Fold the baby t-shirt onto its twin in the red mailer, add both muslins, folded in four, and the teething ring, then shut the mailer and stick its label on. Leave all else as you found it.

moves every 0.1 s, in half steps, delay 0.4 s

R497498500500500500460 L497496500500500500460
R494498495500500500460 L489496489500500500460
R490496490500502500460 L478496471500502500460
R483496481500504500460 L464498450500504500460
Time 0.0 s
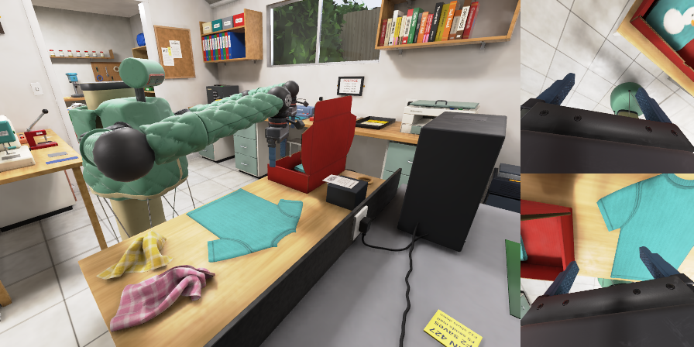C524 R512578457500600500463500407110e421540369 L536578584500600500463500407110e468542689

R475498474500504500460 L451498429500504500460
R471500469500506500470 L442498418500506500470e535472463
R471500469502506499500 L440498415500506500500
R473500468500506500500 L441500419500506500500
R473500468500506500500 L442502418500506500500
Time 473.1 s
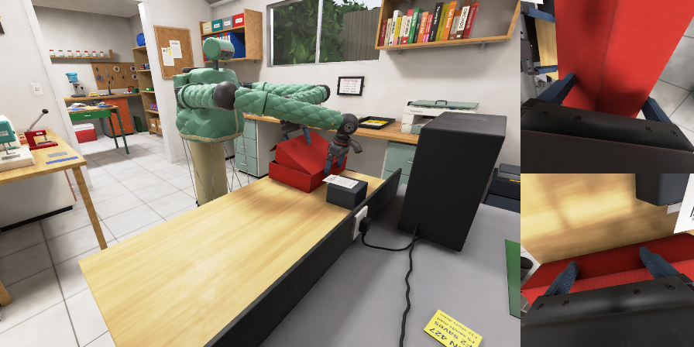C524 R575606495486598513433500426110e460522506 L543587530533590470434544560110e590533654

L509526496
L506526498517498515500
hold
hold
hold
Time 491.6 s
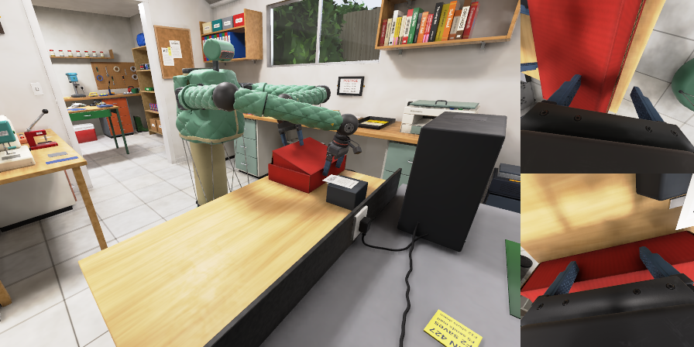C524 R574606496485598514433500426110e459522506 L536588537522595479429530564090e591534655

L497496502
hold
hold
L497500502
L497504502501500502500
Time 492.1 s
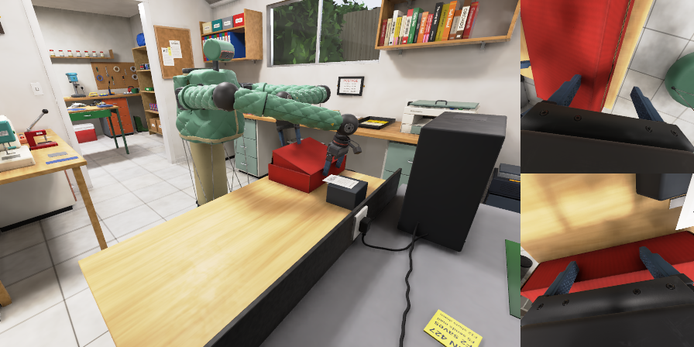C524 R574606496485598514433500426110e459522506 L533587539519597483428526565090e591534655

L495508504
L495510506501500502500
L495514506502500503500
L496514505
L495514504502500503500
L495514504504500505500
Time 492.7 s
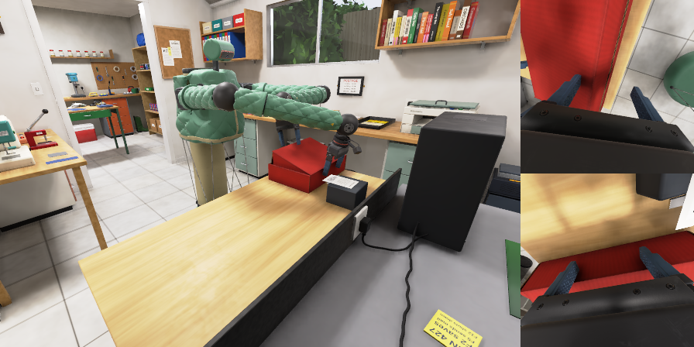C524 R574606496485598514433500426110e459522506 L533588540518597483428525565090e591535655

L495514504
L495514504502500503500
L496514505505500504500
L495514504
L495514504502500503500
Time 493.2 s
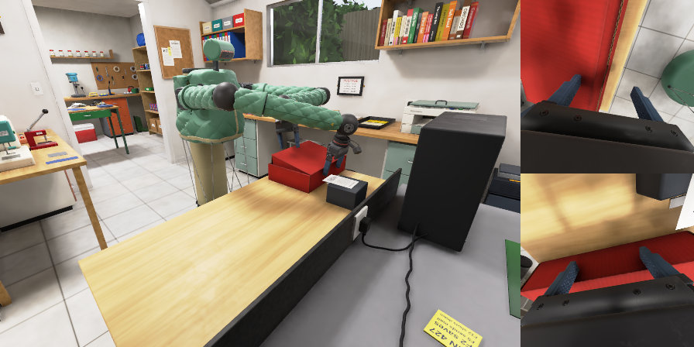C524 R574606496485598514433500426110e459522506 L532591540516598485428522566090e591537655

L497512502
L498510504501500502500
L498508504
hold
hold
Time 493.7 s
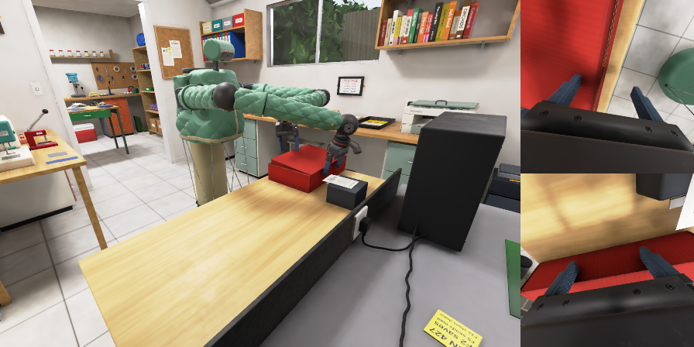C524 R574606496485598514433500426110e459522506 L531596541514598488427518566090e590540654

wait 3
L498500501501500502500
L498502501
L498504501
L498506501
L498506501501500502500
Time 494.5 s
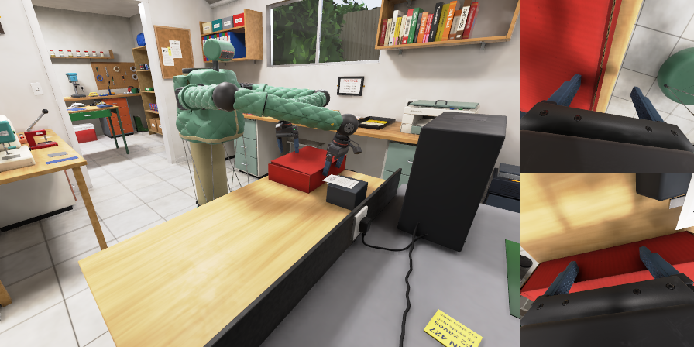C524 R574606496485598514433500426110e459522506 L531598541513598488427518566090e590541655

L498504501
L498504501501500502500e499508498
L498504501e499508498
L500504503e499510498
L500504503e499512498
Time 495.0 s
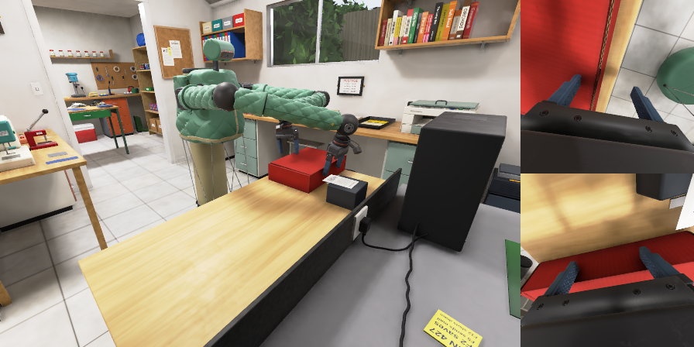C524 R574606496485598514433500426110e459522506 L531599541512599489427516566090e590542654

L498502501e497506492
Le497504492
L498498501
L498496501501500502500
hold
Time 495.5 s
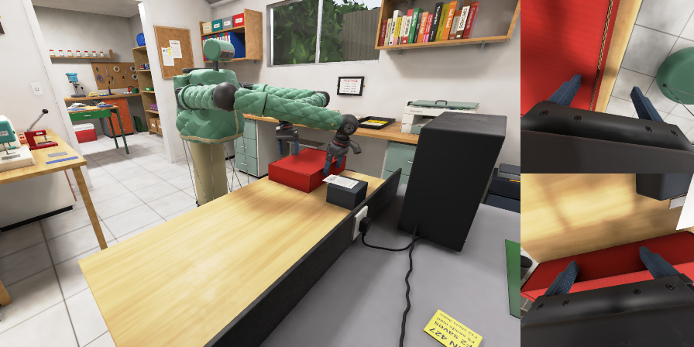C524 R574606496485598514433500426110e459522506 L531601541512599489427516566090e590542655

hold
L498500501
hold
L498502501
L498504501
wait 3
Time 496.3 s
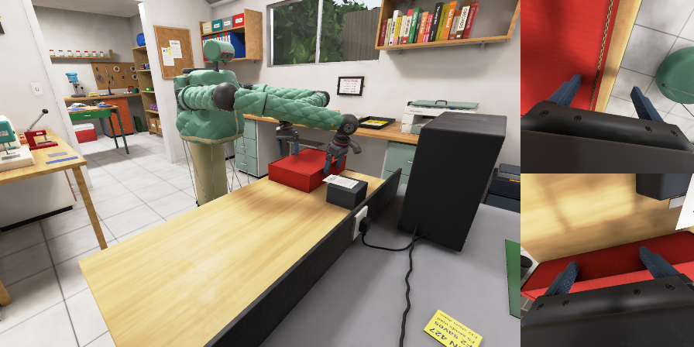C524 R574606496485598514433500426110e459522506 L531601541511599490427515566090e590542654

R498490501 L500496503
R500480500497498500500 L500488503
R500468500496496498500 L498476501
R500460500496494498500 L497468502
R502458499497494500500 L497464502
R503460500497494500500e525496516 L500466503
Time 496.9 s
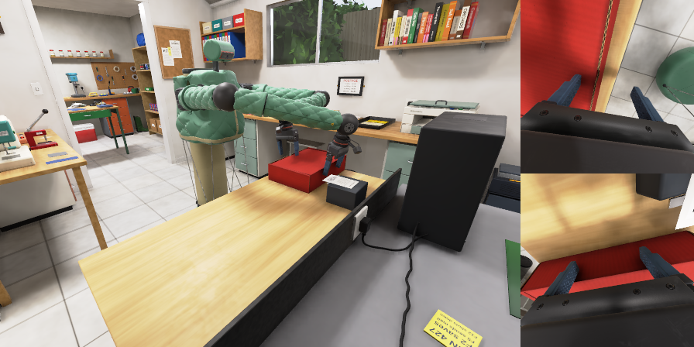C524 R574605496485598514433500426110e459522506 L531601541512599490427516566090e590542654

R503466500497496500500e522496516 L500472500
R500474500497498500500e521500514 L500478500
R498488501
hold
hold
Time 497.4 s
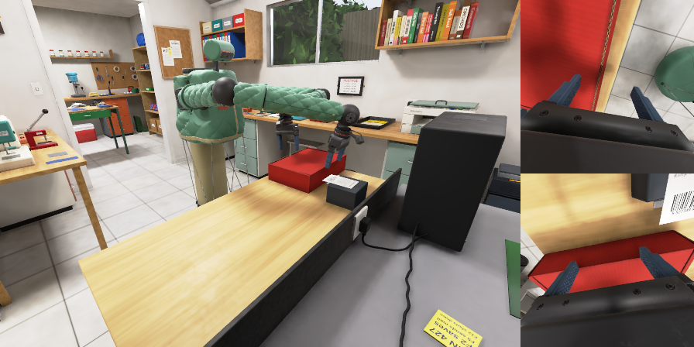C524 R575596495485598510437498423110e459517507 L531593541511599490427515566090e590539654

R496490498496494498460e516504508 L502492503498500501460
R494482495490486497460e513492507 L505486504498500501460
R490472490486480495460 L509480506500500503460
R487472490484474495460 L512480506499500506460
R486466485481470495460 L518476504499500506460
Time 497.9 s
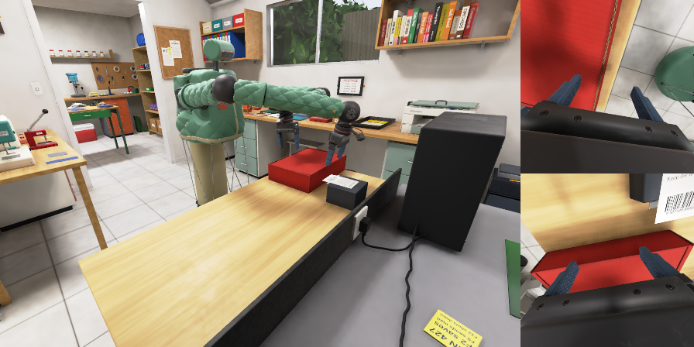C524 R575594495485598509437498422110e459515507 L531592541511599490427515566090e590537654

R487470487481470495462 L518478504498500504460
R486472485482472496500 L519478505498502504471
R486476485482472496500e493484500 L521478504498502504500
R486478485481472495500 L521482504499500506500
R485482484481470495500 L521484504499500506500
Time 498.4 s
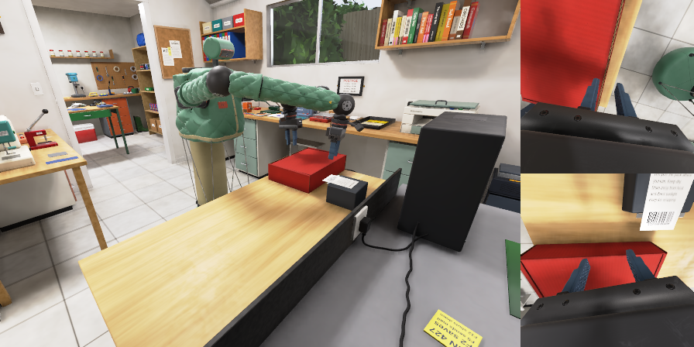C524 R573587492489599492455488411055e454507505 L535587542507599489426513566018e592535657

R483488485481470495500 L521488504498500504500
R483492485481472495500 L524488505498502504500
R483494485481472495500 L525490503498502507500
R485496484481470495500e485496494 L525490503
R483498485482472496500 L526492505498500504500
